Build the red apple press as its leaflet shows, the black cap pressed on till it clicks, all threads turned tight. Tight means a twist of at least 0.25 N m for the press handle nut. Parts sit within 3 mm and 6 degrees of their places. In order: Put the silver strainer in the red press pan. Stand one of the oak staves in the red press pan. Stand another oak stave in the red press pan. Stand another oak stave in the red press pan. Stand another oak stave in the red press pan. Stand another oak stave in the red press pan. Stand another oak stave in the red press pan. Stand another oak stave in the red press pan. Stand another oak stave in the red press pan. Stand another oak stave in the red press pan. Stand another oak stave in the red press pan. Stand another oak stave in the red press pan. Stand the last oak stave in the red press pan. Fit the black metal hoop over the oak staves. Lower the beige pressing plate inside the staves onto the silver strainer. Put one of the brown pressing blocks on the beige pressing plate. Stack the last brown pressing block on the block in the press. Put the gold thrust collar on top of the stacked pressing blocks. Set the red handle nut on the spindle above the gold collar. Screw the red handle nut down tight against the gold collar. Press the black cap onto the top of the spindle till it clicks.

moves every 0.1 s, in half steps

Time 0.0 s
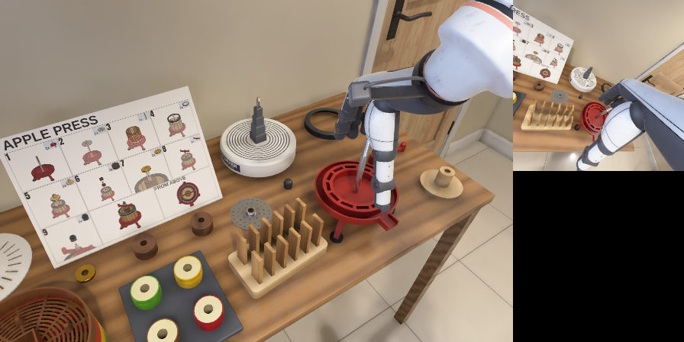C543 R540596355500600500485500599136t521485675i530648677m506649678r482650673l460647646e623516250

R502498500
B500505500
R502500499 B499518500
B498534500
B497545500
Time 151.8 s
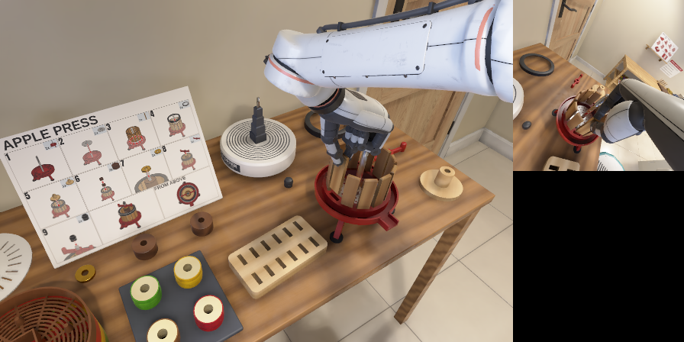C543 R544624390504600502590495544000t521555676i523578678m509564589r485560580l469559573e568526288

R502512499
R503510497
hold
hold
hold
R500500498
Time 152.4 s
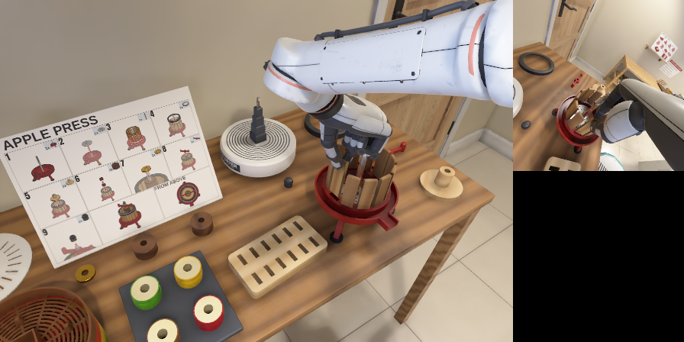C543 R544626390505600502590495544000t521555676i523578678m509564589r485560580l469559573e567526289

R500502500500502498500
R500504500
R500506498500502498500
R501508496
R502508499
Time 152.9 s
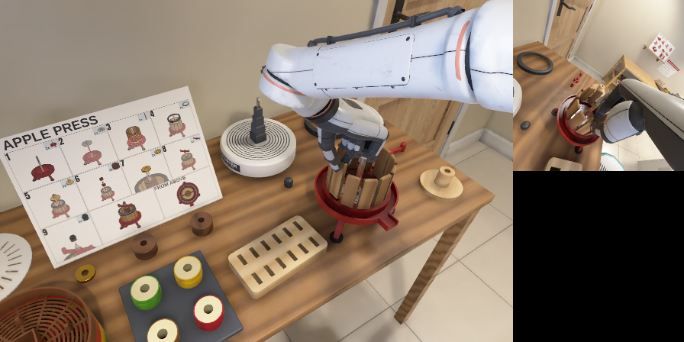C543 R544628390507600502590493542000t521555676i523578678m509564589r485560580l469559573e566527290

R502508499
R503510497
R503510497
R502508499
R502508499
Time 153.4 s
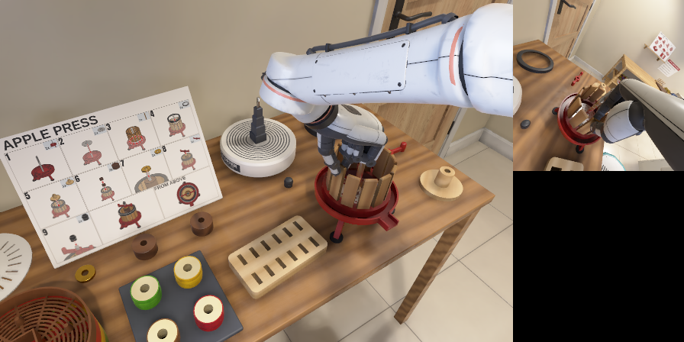C543 R544631390506600502590493542000t521555676i523578678m509564589r485560580l469559573e566528291

R502510499
R502510499
R502508499
R502508499
hold
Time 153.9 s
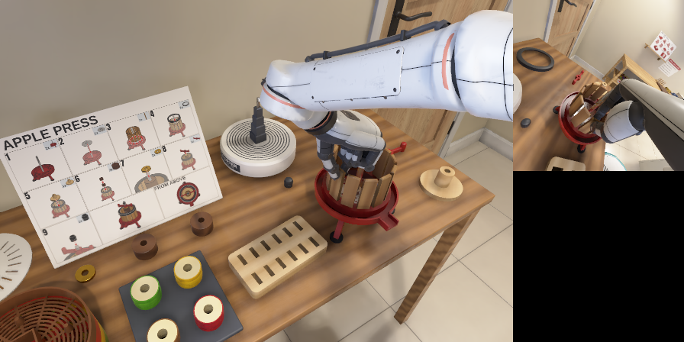C543 R544634390507600502590493542000t521555676i523578678m509564589r485560580l469559573e565529292

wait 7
Rt502509497i501491497
Rt500501500i500499500
Rt500499500i500501500
Rt500499500i500502500
Rt500498500i500502500
Rt501498500i500503500
Rt500496500i499504500
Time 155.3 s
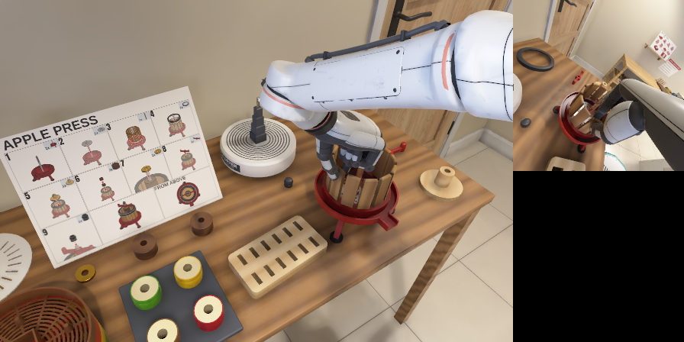C543 R544634390506600502590493542000t521552677i523581678m509564589r485560580l469559573e565529292

Ri499503500m500500503r500499502l500499502
Rm500498509r501496505l500500504
Rt500499500m500499506r500498508l500498505
R502488499m500499509l502496506
R502472499t500499500m500499507r500500504l501497507
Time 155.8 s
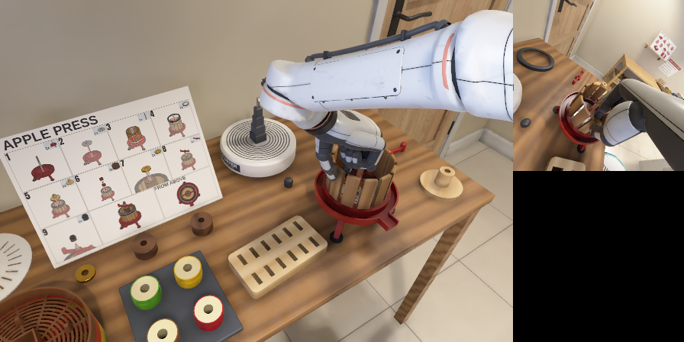C543 R544634390506600502590493543003t521549676i522584678m509563597r486557587l469557578e565528292

R501458496i499501500m500499507r500500503
R501450496m499500503r500500503
R502458499m499500503r500500503l501500502
R502480499r500500503
Rr500500503
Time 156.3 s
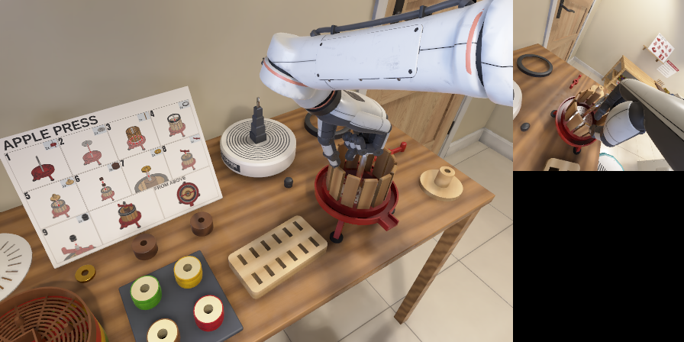C543 R544624390506600502590493543004t521548676i522585678m509562605r486557592l470555584e567526289

hold
hold
B504502500
B514506500
B528512500
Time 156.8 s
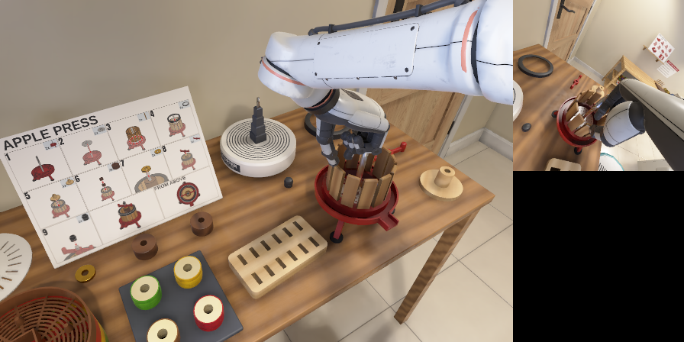C543 R543624392506600503590493542004t521548676i522585678m508562606r486557594l470555585e566526291

B541517500
B548520500
B549520500
B545519500
B537516500
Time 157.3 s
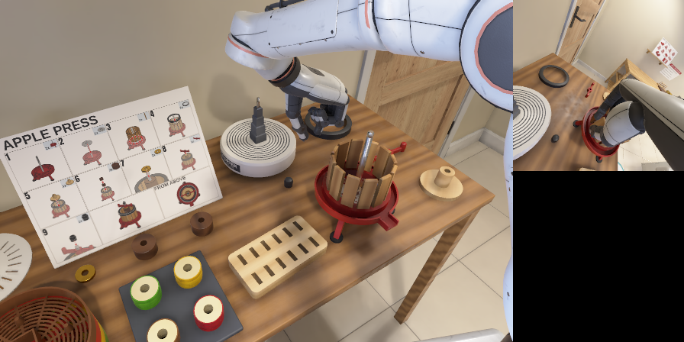C543 R529624416506600502590493543004t521548676i522585678m508562606r486557594l470555585e552527315

B524510500
hold
hold
hold
hold
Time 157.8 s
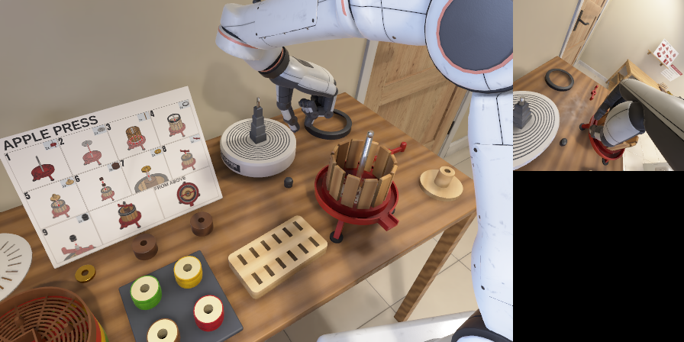C543 R526624421506600502590493542004t521548676i522585678m508562606r486557594l470555585e549526320

hold
hold
hold
hold
Rt500497501i500506501m500501501
Rt500474504i499532500m499504513r499500508l500500502
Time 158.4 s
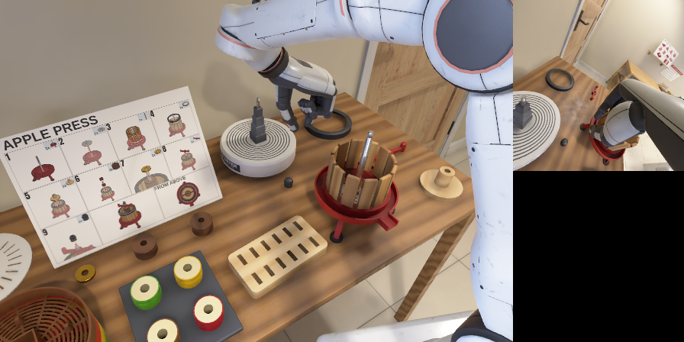C543 R526624421506600502590493543005t521547677i522587679m509562606r486557594l470555585e548527320

Rt498444499i500567490m497537545r497515539l501499521
Rt498419482i502585472m496591549r493564563l495529557
Rt498431474i504563470m498613523r493617541l488590553
Rt500457476i505530480r495609506l485617510
Rt502481484i506511491m501534489r503563484l490591472
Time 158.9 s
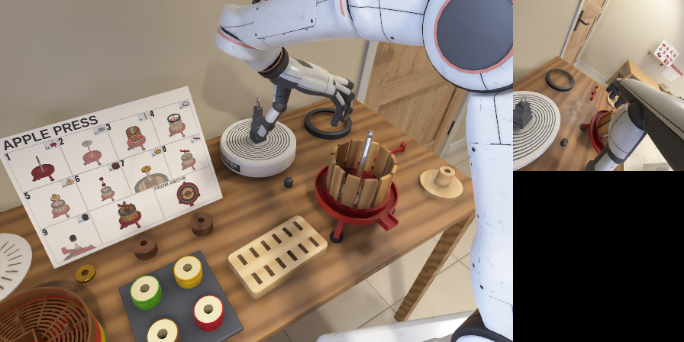C543 R526624421506600502590493543136t516456658i525681650m505675653r478665654l458640646e549527320

Rt505491491m501510495r504521489l499535476
Rl501510489
R504500501t501501501i501498503m500501502r501500502l502499501
R515510524500492500500t500508505i500492509m500493508r501492508l502494507
R528522552498484501500t500510510i500487513m500488512r500487513l503490511
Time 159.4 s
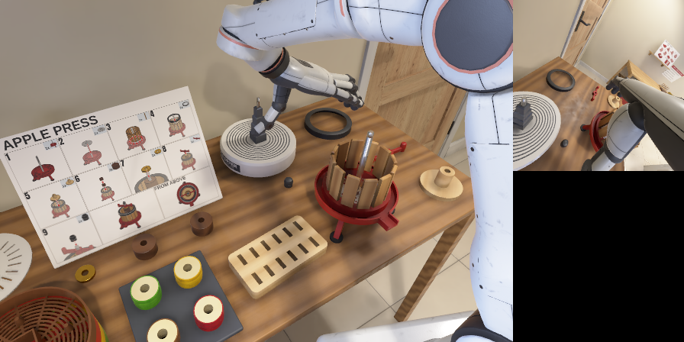C543 R527625424507600502589493545136t521450651i530682651m506682652r482683647l457674622e549527321

R541536576498478501500t500511511i500486513m500487512r500487512l503491510
R547542592498474501500t500510509i500487511m500488511r500488511l502492508
R551546601498470501500t500511506i500494505m500495504r500494505l501497503
R553548604500468502500i500496503m500495504r500496503l500497503
R553548602500470502500t500498498i500498500m500500499
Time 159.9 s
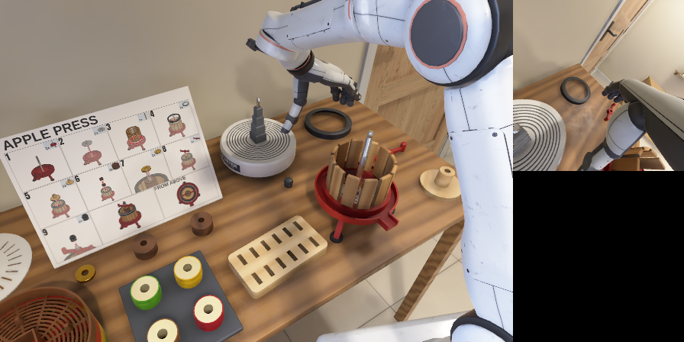C543 R539638449505600498575497566136t521467665i530666666m506667666r482667661l460664633e551535335

R551548601502470500500t500491495i500499501m500499501
R551550601502470500500t500499498m500499501
R553554604500470500500t501504502
R552554599502470500500t500506503
R548554596502470500500
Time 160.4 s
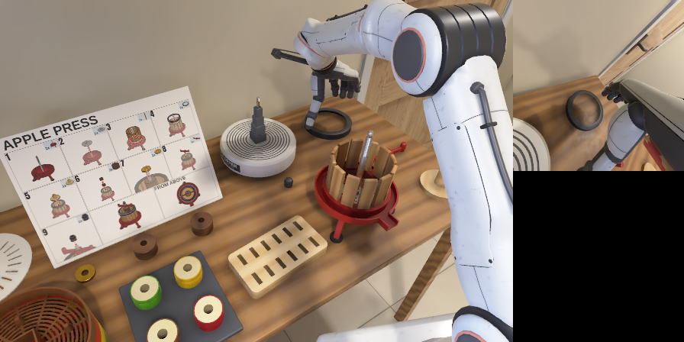C543 R552653477506600496552501585136t521467664i530665667m506665667r482666662l460662635e557551354

R541550582502476500500t500501501
R532546563504480501500
R519534538504486499500
R508522516504494499500
R503512505
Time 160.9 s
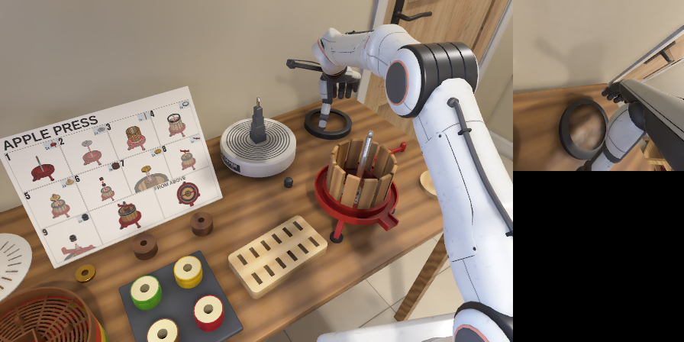C543 R559665491507600496538501593136t521468666i530665667m506665667r482666662l460662635e561565364

R502508500
R500506498
hold
hold
hold
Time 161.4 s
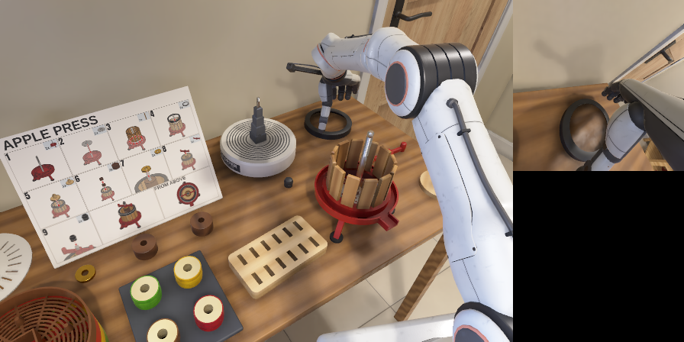C543 R559666492507600497538500593136t521468666i530665667m506665667r482666662l460662635e561566364

hold
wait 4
R502510499
R504524499501498502500
R504530499
R502528499500500500500
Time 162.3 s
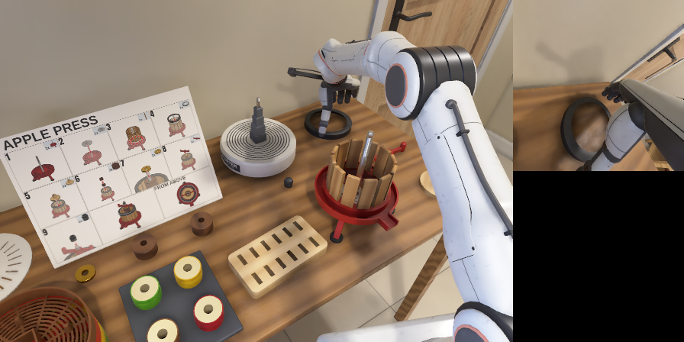C543 R560671492506600497537500593136t521468666i530665667m506665667r482666662l460662635e562567365

R500526500
R500522500
R500512498
R500502498
hold
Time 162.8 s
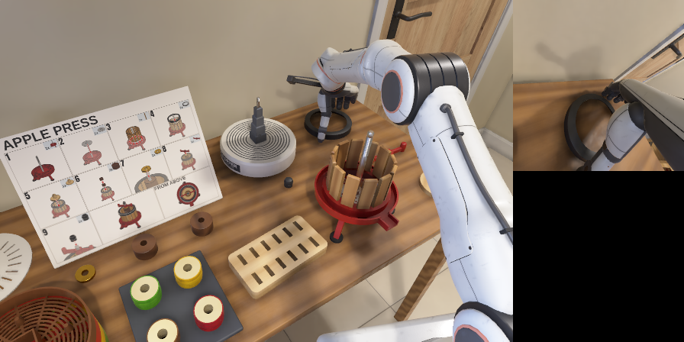C543 R559676492506600497537500593136t521468666i530665667m506665667r482666662l460662635e561570366

hold
Rt500502501i500496502m500498502r500497502l500496503
Rt500509505i500490506m500492506r500492506l500491507
Rt500510506i500493505m500495504r500494505l500495504
Rt500504501i500499500m500499499r500495503l500497502
Rt500508502i500497500m500498499r500496502l500498502
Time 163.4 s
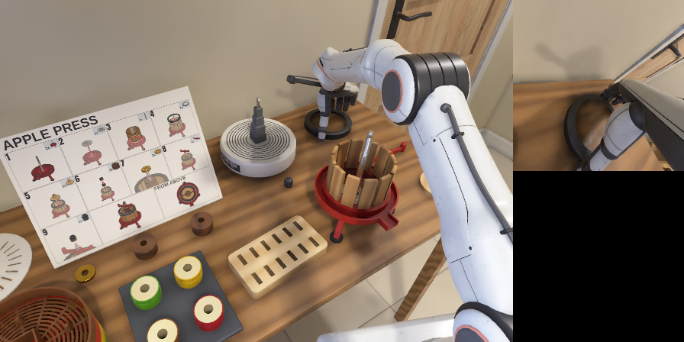C543 R559676492506600497537500593136t521476670i530658671m506661670r482659667l460655640e561570366

Rt501514503i500494501m500496500
Rt501514504i500493503
Rm500497501
Rt500510503i500493503m500497501r500499501l500499501
Rt500510503i500492503
Rt500511503i500491504m500497502r500498501l500498501
